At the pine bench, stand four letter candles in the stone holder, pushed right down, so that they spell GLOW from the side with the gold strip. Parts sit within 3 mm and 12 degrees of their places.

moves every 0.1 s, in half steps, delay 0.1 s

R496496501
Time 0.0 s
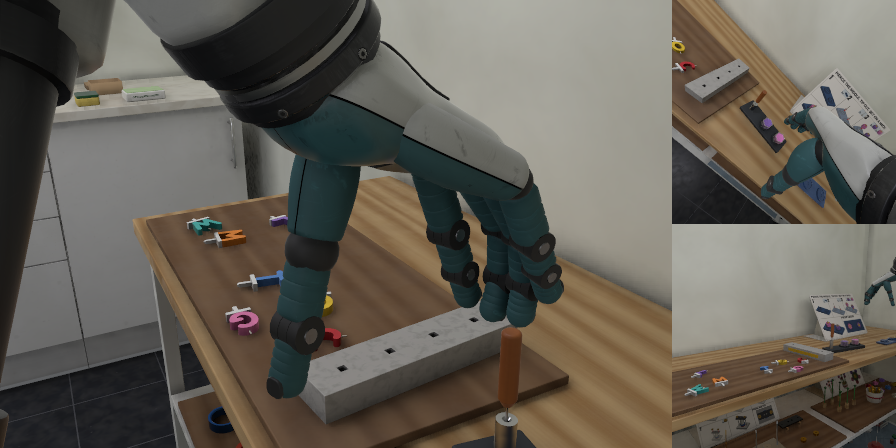C521 R504540320500600500580500560096t515488623i521606624m504606625r487607622l472604602e455556270

Rm500498500
Ri498500500m500481499r500489501l500498501
R498496502i496500500m500456485r500458494l502476507
Ri495500500m502446462r502437467l506446496
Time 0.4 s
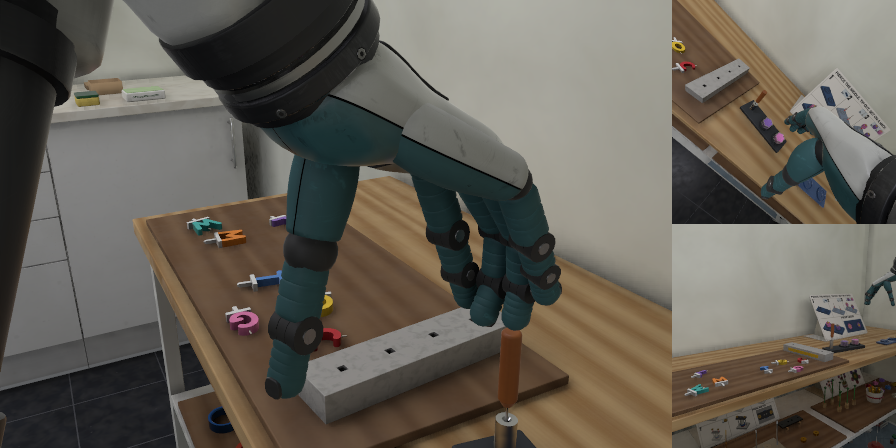C521 R504540320500600500580500560096t515488623i520606624m504592625r487598623l472602604e455556270

Rm502461457r503451448l507440468
Ri498500500m502484471l505464455
Rl501490466
Rm500499494l500501485
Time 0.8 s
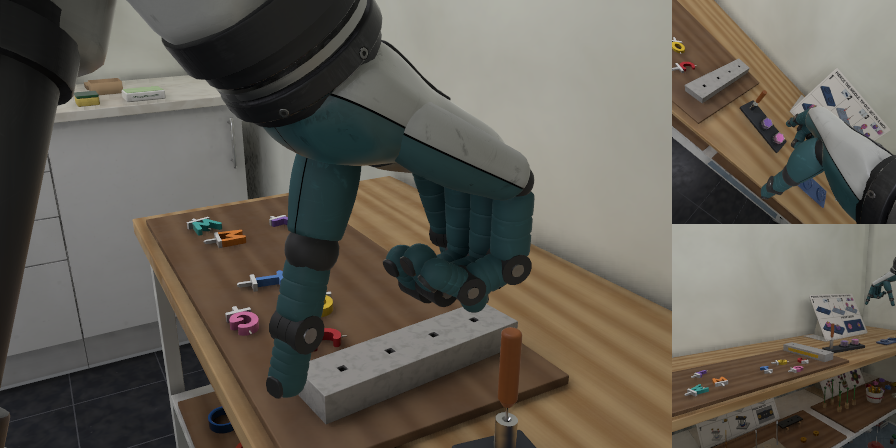C521 R504540320500600500580500560071t515488623i516605624m506544580r490539572l479538569e455556270

Rm500500495r500500498
Rr500501496l500501497 B501500503
Rr500501496 B503499511
Rr500500498 B505498523
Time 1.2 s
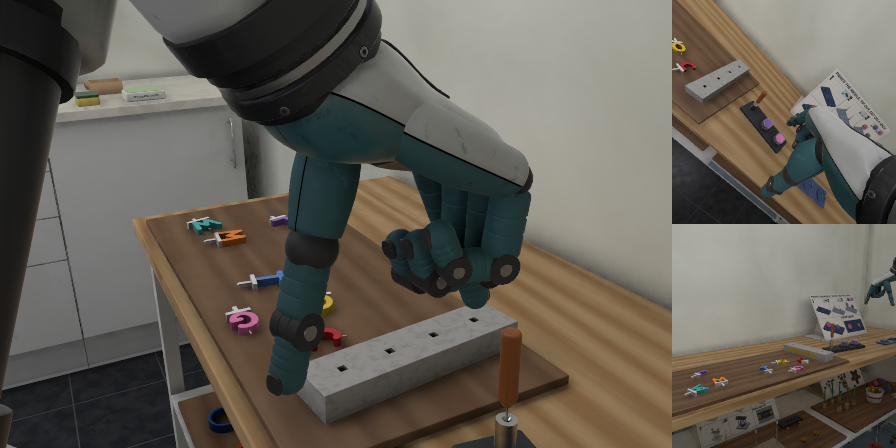C521 R504539322500600500579500561072t515488623i515606624m506544574r490540567l478539560e457556272

Rr500500499 B507498535
B510497545
B512496554
B514496562
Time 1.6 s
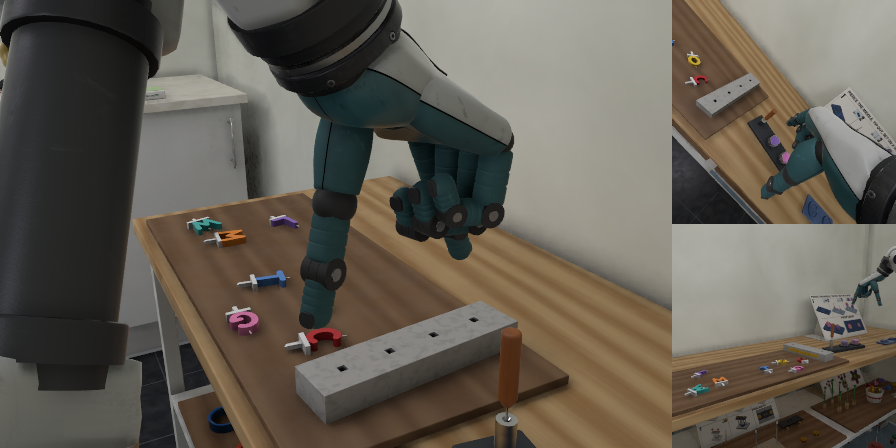C521 R506539339500600500572500569072t515488623i515606624m506544574r490540566l478539559e463556281

B516496569
B517495574
B518495579
B518495580
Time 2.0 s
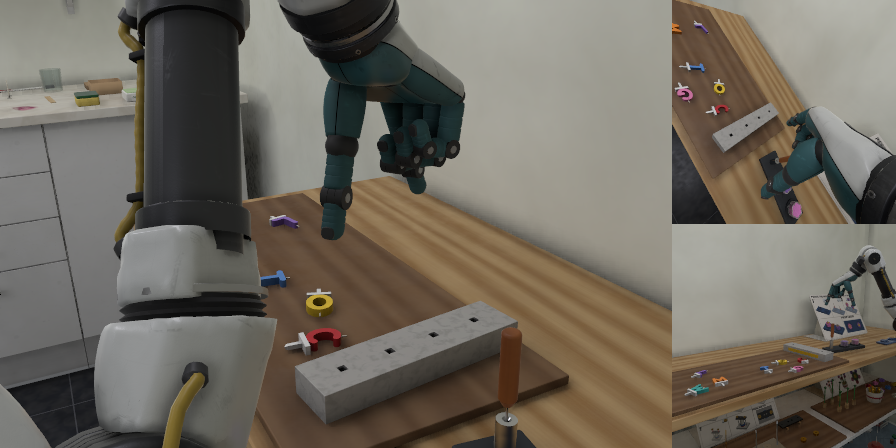C521 R505540372500600500556500583072t515488623i515606624m506544574r490540566l478539559e474556305

B518495580
B518496578
B517496574
B516496570
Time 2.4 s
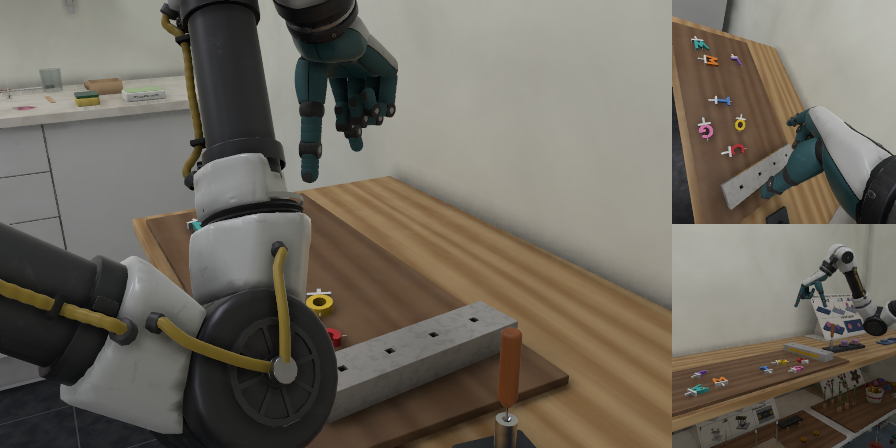C521 R495540408500600500536500593072t515488623i515606624m506544574r490540566l478539559e480556336

B514496562
B512496553
B510497545
B507498535
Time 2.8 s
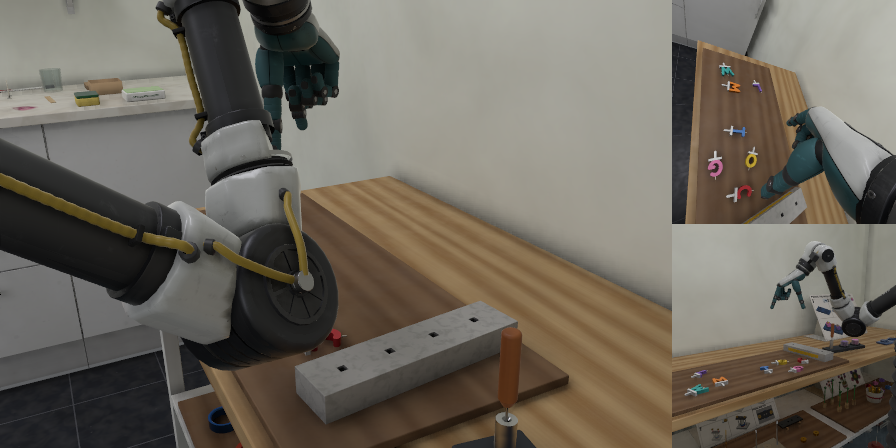C521 R481540435500600500517500599072t515488623i515606624m506544574r490540566l478539559e480556365

B505499523
B502499512
hold
hold
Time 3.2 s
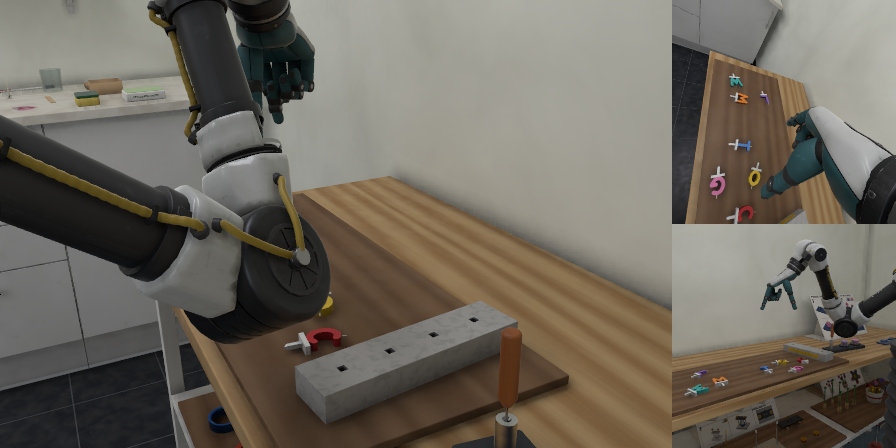C521 R477540440500600500513500599072t515488623i515606624m506544574r490540566l478539559e480556370

hold
hold
hold
hold
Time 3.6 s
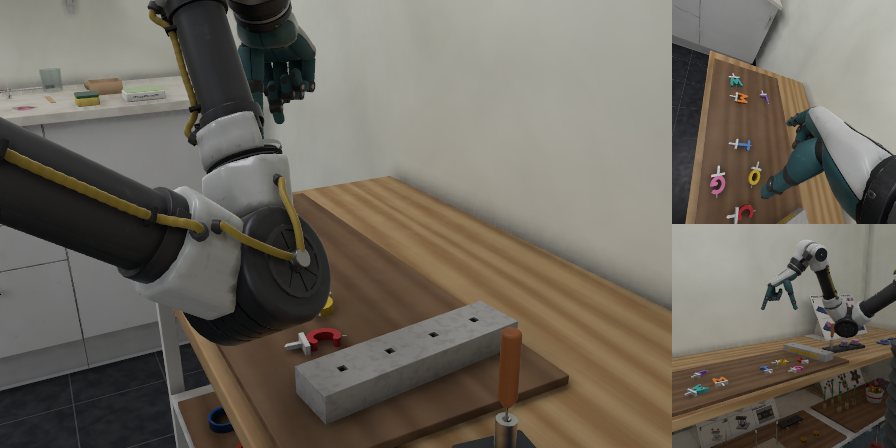C521 R477540440500600500513500599072t515488623i515606624m506544574r490540566l478539559e479556370

hold
R492504512503508505500t500502501i500498501
R488512527506516511500t500512502i500489502
R479522545510524518500t500512501i500488501
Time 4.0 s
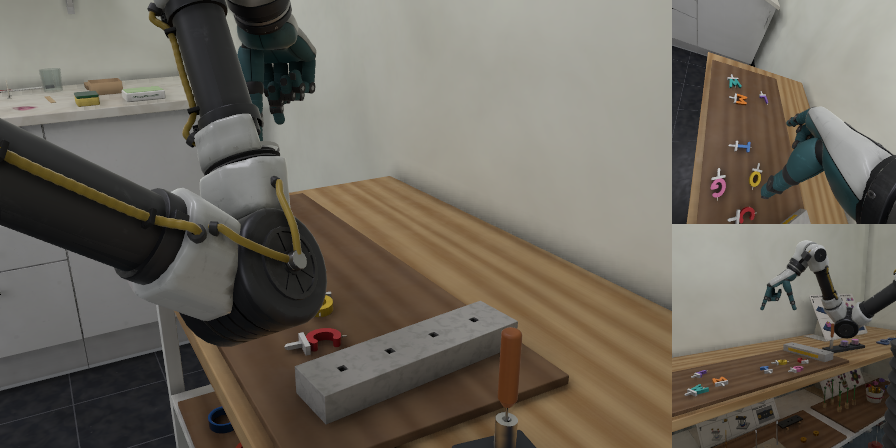C521 R477540442497600501516499599070t515489623i515604624m506544574r490540566l478539559e479556371

R472526559513530524500t500512501i500490500
R467534573514538528500t500507500i500494499
R464540581512544528500i500491499
R460546589510546528500t500503498i500490500
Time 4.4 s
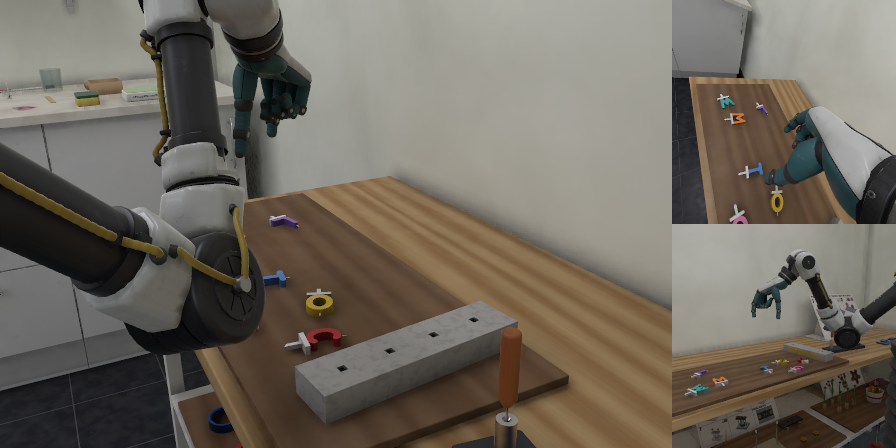C521 R471547455482598511538496592048t515504626i515589626m506544574r490540566l478539559e465563378

R456552591509544525500t500509500i500496500
R451556593507540521500t500502500i500497500
R448556591503536516500t501512499i501486498m500500498r500501498l501500499
R442556592502532510500t500502500i500498500m501500500r500501500l501500500
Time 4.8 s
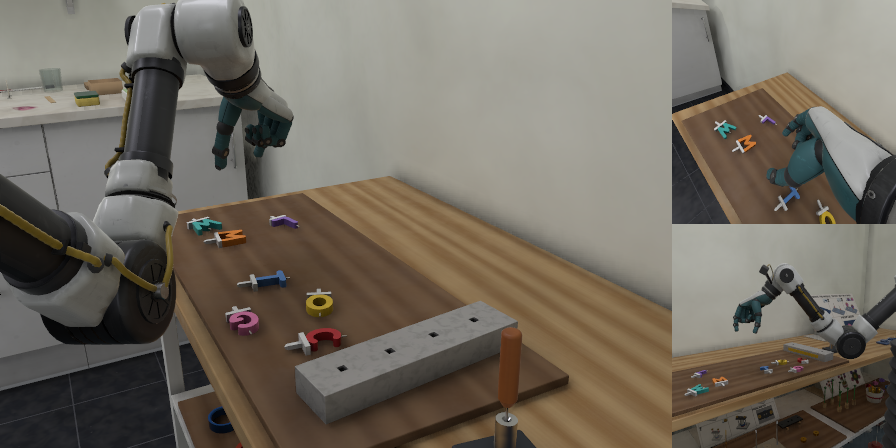C521 R462557474470593523563501578038t515509625i515581625m506544574r490540566l478539559e443566386

R438556593501528506500t499503500m500500501r500500501
R434552594500520502500t499499500m500500501l500500501
R434548590500514498500
R435550588501508494500
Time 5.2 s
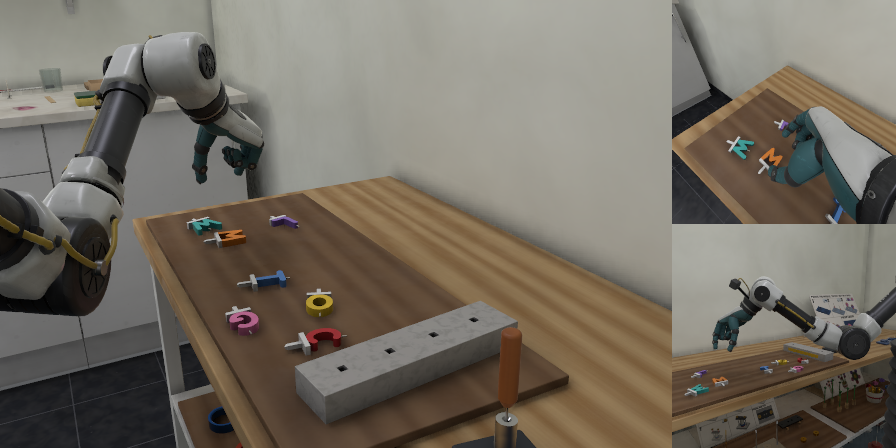C521 R449570495471592527575504566033t515513624i515580626m506544574r490540566l479539560e424560396

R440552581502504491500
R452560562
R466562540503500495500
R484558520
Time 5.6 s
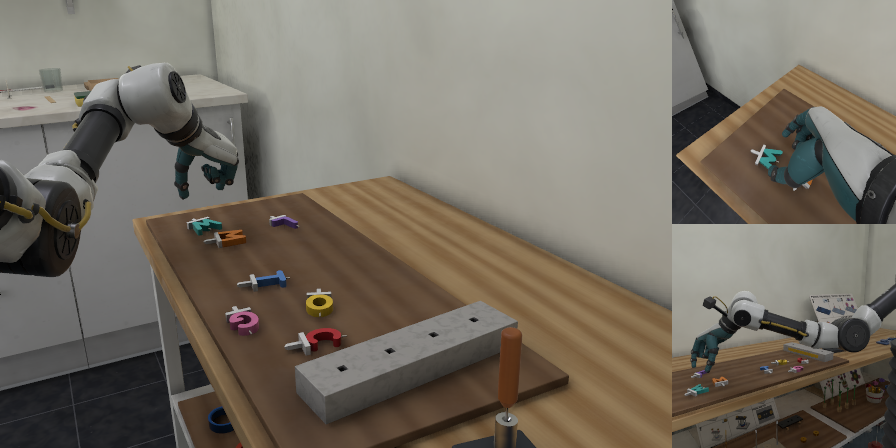C521 R439582508475593528576501565034t515513624i515580626m506544574r490540566l479539560e418554401

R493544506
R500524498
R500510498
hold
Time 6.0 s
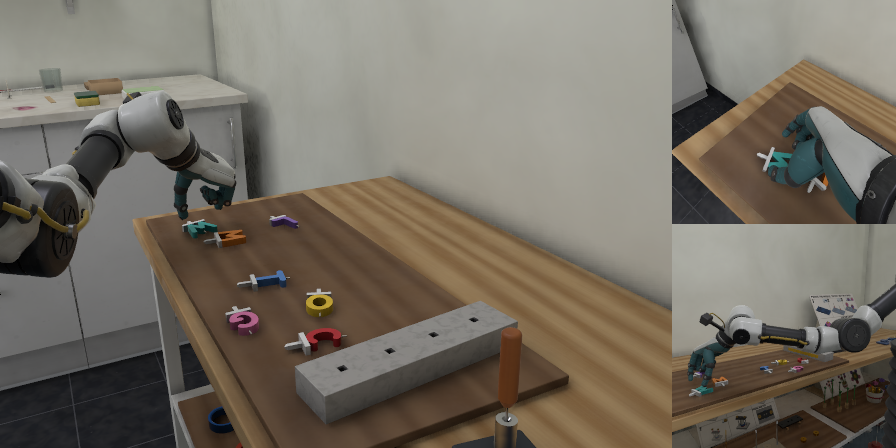C521 R439588509476593529576500565034t515513624i515580626m506544574r490540566l479539560e418554400

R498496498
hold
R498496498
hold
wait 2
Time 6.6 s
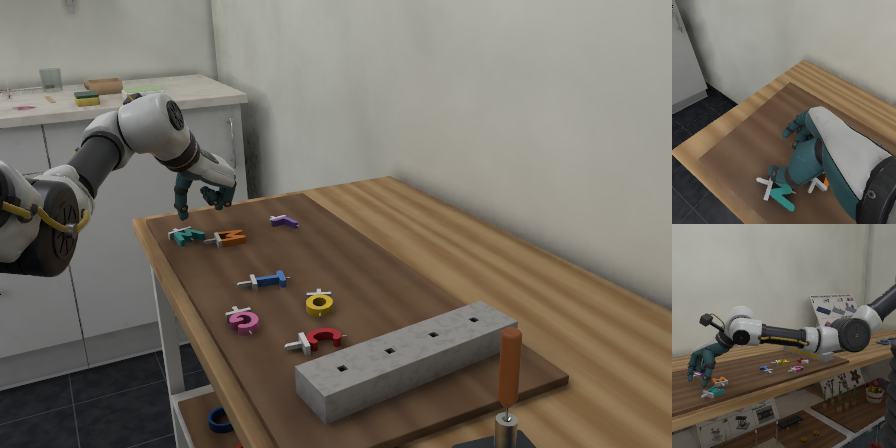C521 R439589509476593529576500565034t515513624i515580626m506544574r490540566l479539560e418554400

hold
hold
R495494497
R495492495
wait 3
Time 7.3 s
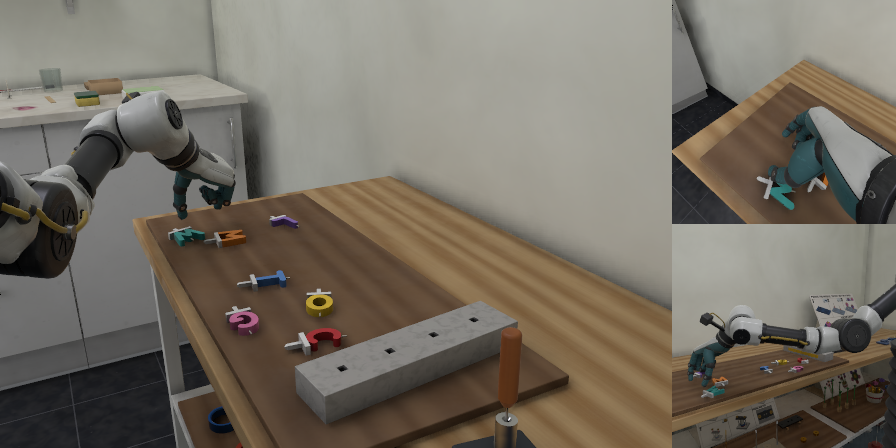C521 R438588509476593529576500565034t515513624i515580626m506544574r490540566l479539560e417555400

R494490493500498498500
R491484486
R483486469498496498500
R478494456497496497500
R477502450495496497500
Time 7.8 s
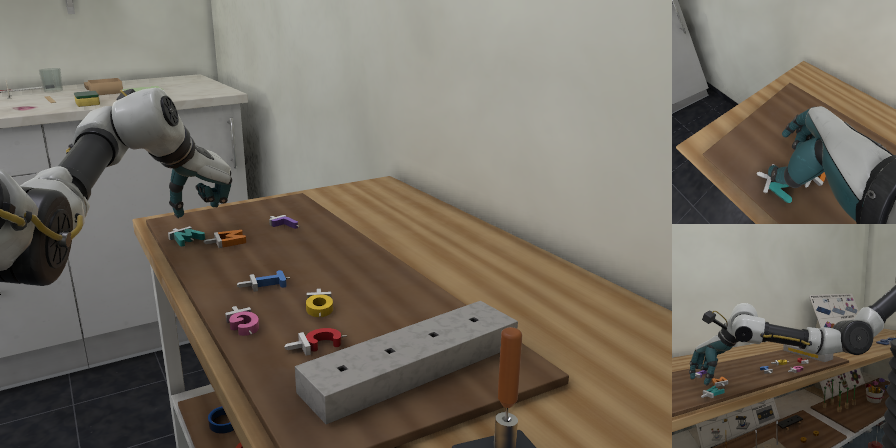C521 R437586505476593527575500566034t515513624i515580626m506544574r490540566l479539560e415559396

R482504457498496498500
R490502473
R495502487
hold
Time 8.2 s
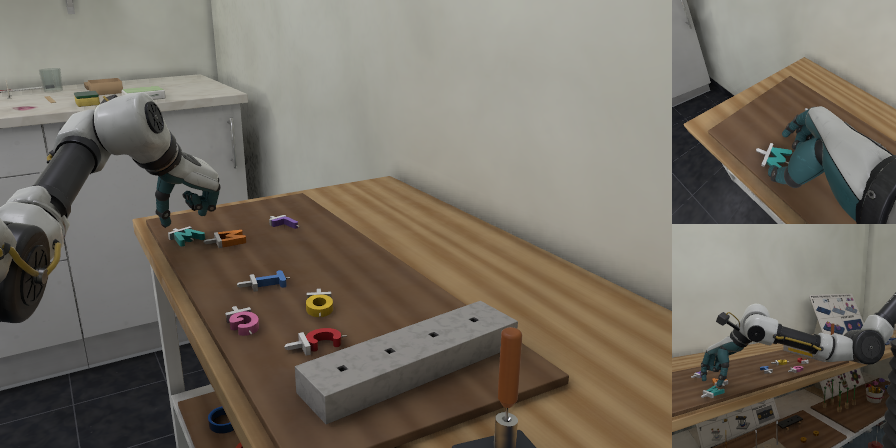C521 R434588498477594526574500568034t515513624i515580626m506544574r490540566l479539560e412563392

R497498497498500498500
hold
hold
hold
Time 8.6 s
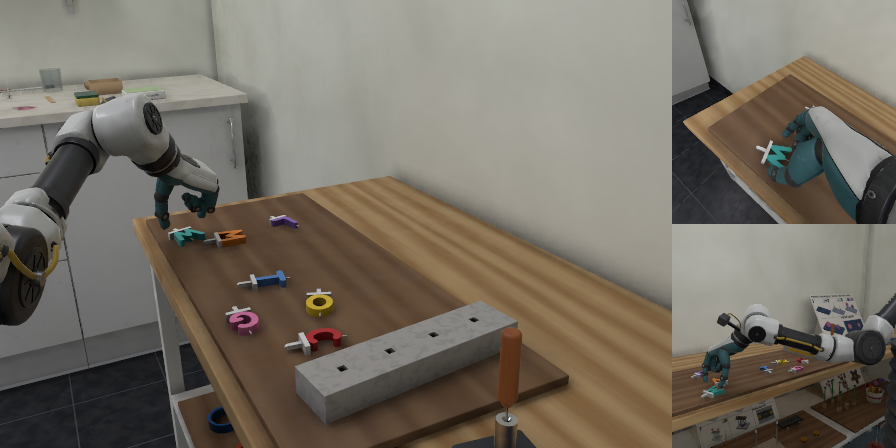C521 R434588498477594525574500568034t515513624i515580626m506544574r490540566l479539560e412563392

R498510498
R497524497
R499532496
R499526496
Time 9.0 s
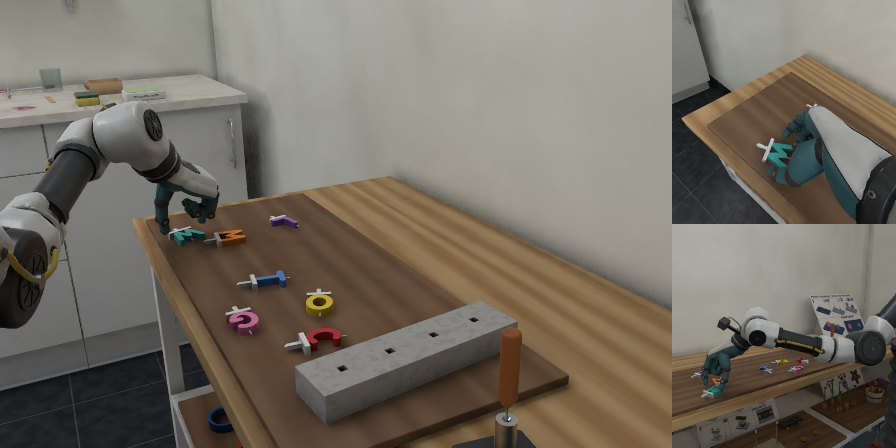C521 R434592497477594525574500568034t515513624i515580626m506544574r490540566l479539560e412564391

R498514498
R498506498
R498500498
hold
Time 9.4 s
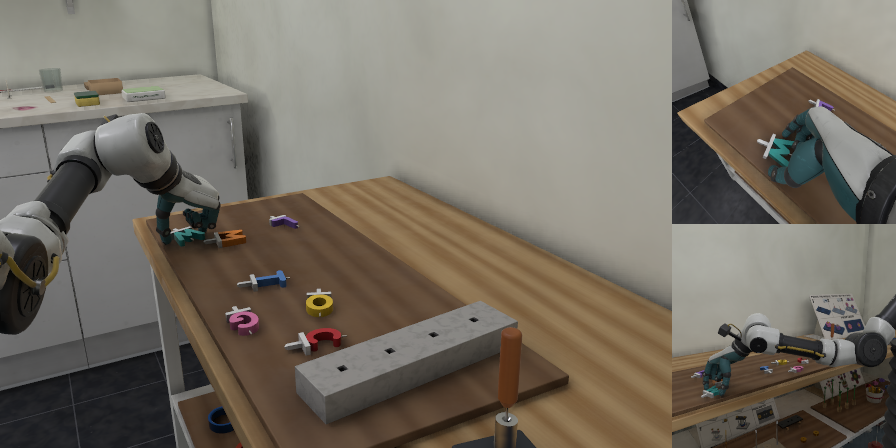C521 R434595497477594525574500568034t515513624i515580626m506544574r490540566l479539560e412564390

hold
R498498498
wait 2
Rt500506500i499495500
R498498500i500495500
Ri500495500
Rt500504500i500494500
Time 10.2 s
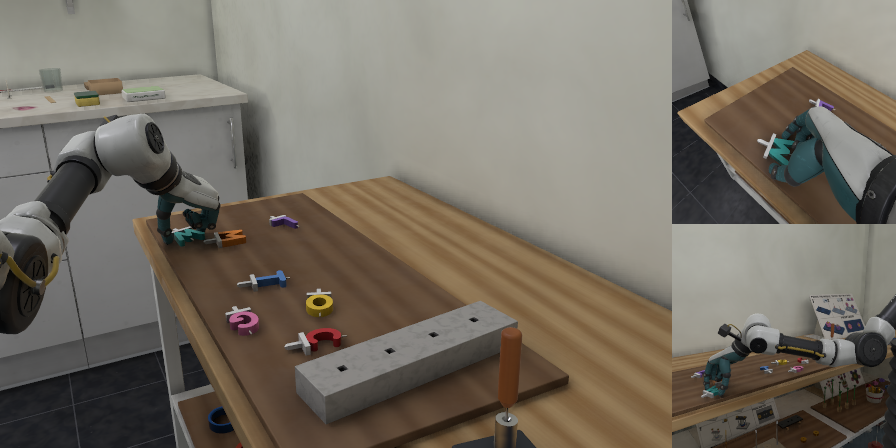C521 R433595497477594525574500568028t515517624i515576626m506544574r490540566l479539560e412564391

Rt500504500i500494500
Rt500504500i500494500
Rt500504500i500494500
Rt500505500i500494500
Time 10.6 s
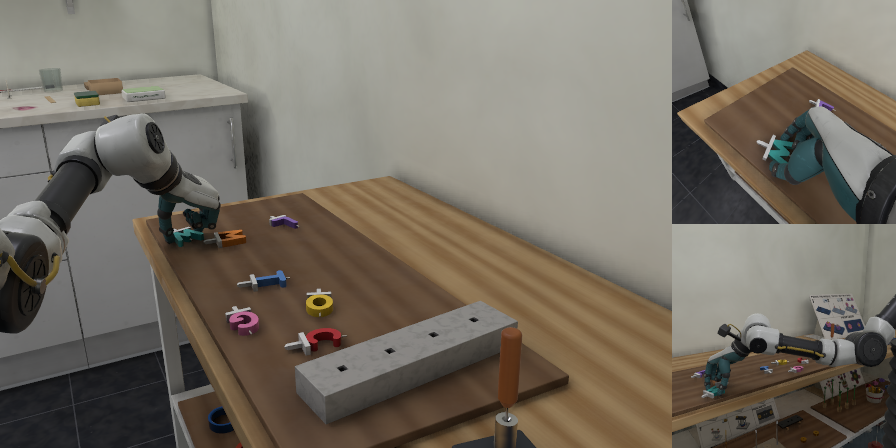C521 R434595498477594525574500568021t516521625i515569626m506543574r490540566l479539560e412564391

Rt499501500i500497500
Rt500506499i501492498m500500499r500500499l500500499
Rt501512497i502486496m500500497r500500497l500500497
Rt501517496i502483495m500500497l501500497
Ri502485495m500500497r500500497
R498490498t501517496i502484495m500500497r500500497l501501498
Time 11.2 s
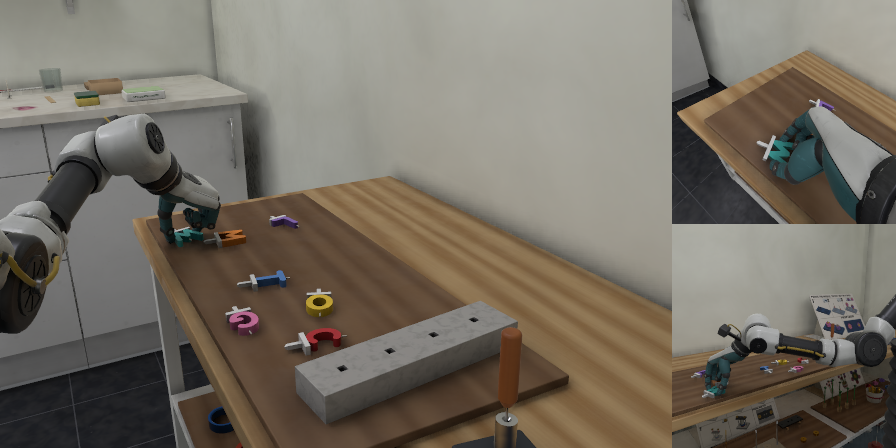C521 R434595497477594525574500568019t516521624i515567625m506544572r490540564l479539557e412564391

R498478500m500500497r500500497l500500498
R505460497499498496500m500500497r500500497l500500498
R520448489496498493500m500500497r500500497l500500498
R546452476491500486500
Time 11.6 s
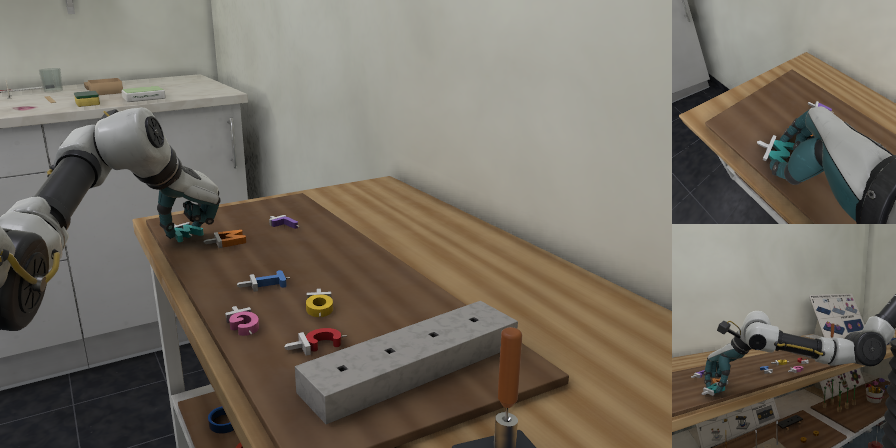C521 R434592497478594524573500568018t516522624i515567625m507544568r490540561l479540555e412563391

R576466463485502477500m500500497r500501497l500501498
R597480448479502470500
R605484436474502467500
R605486426472502465500m500501498r499501499l500501499
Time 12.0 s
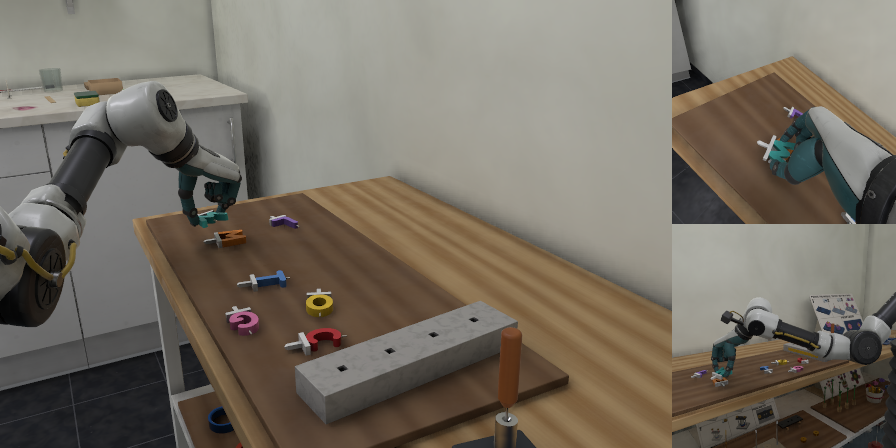C521 R448585491491598516573496568018t516522624i515567625m507544564r491541557l479541552e417564392

R601484421470502466500
R596484414468502464500
R590484407464504465500r500502499
R579486401464506467500
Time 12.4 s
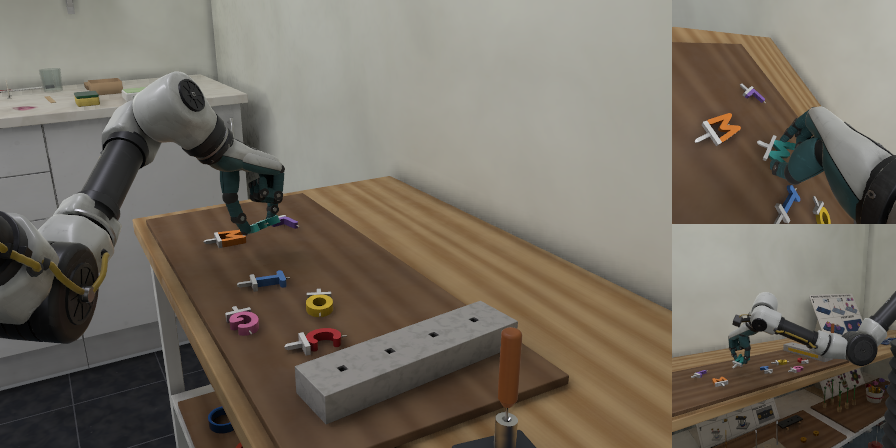C521 R470583474515599496573492568019t516522624i515567625m507545563r490542557l478542551e425567389

R575484392462506467500
R568482387462506467500
R565480384460508468500
R558478381459510470500
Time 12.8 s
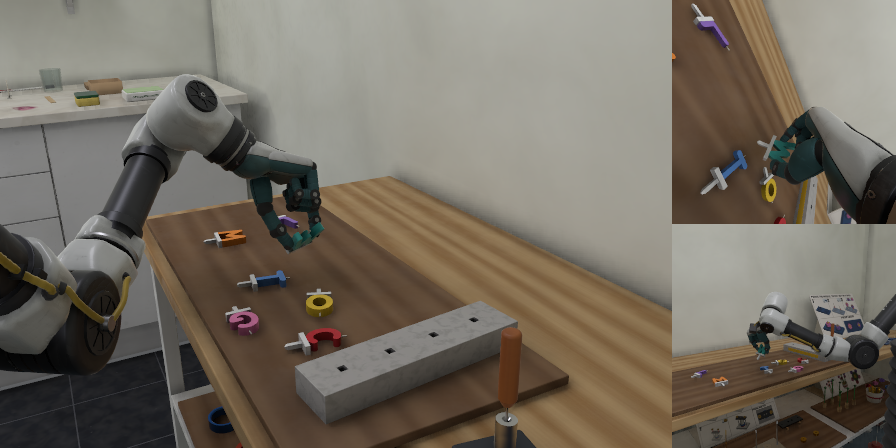C521 R486580453535589471574493567019t516522624i515567625m507545562r490543556l478542551e432572382

R552478380459512472500
R541480377459512472500
R529480371458512474500
R513480370458514476500
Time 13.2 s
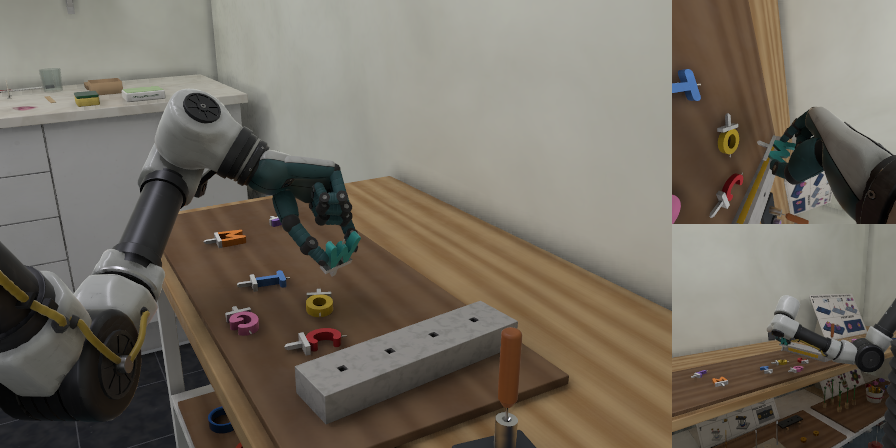C521 R498575428548569446577496564019t516522624i515567625m507545562r490543556l478542551e438578371

R500478369460516476500
R489486375465514479500
R484500387469514482500
R484516417477510489500
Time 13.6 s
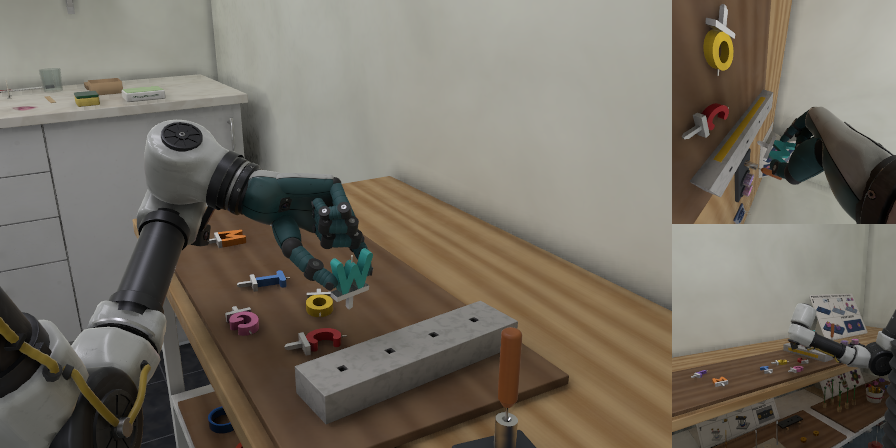C521 R499571402551545427582499557019t516522624i515567625m507545562r490543556l478542551e441583356

R490530453486506493500
R494530483
R495520497
hold
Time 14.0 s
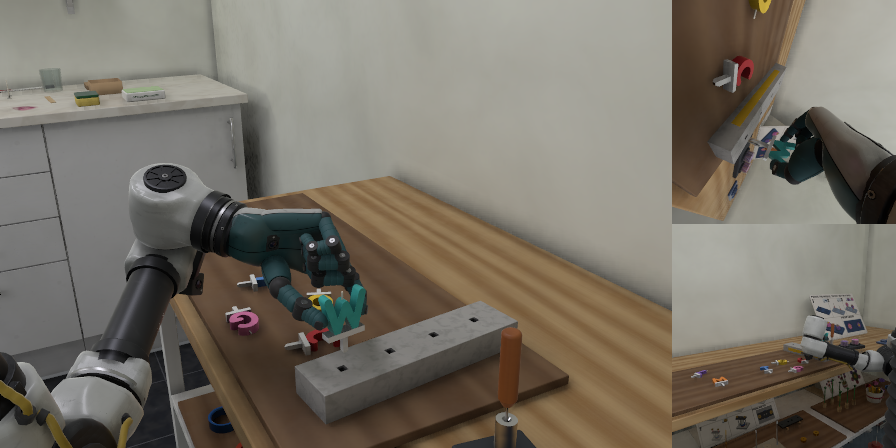C521 R497576390550534420585500553019t516522624i515567625m507545562r490543556l478542551e440586345

hold
R498498498
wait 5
R496498501
hold
